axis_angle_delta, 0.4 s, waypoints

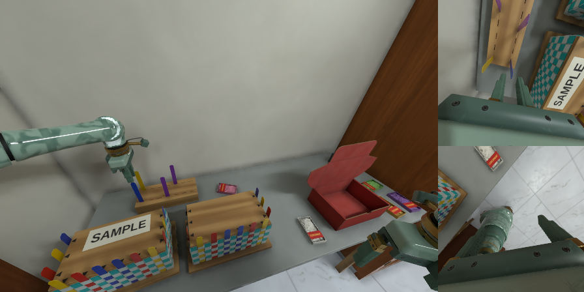R 357 -281 1037, 0 0 -100, 0 -100 0, 110. L 439 485 990, -1 0 -100, -83 -55 1, 22. Base. Camera 145 27 1410, 80 25 -55, 30 -95 0

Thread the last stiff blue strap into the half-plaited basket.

right position: 0.0 0.0 0.0
left position: 0.1 -0.1 -4.2; rotation: 0.96 -0.25 0.11 0.1
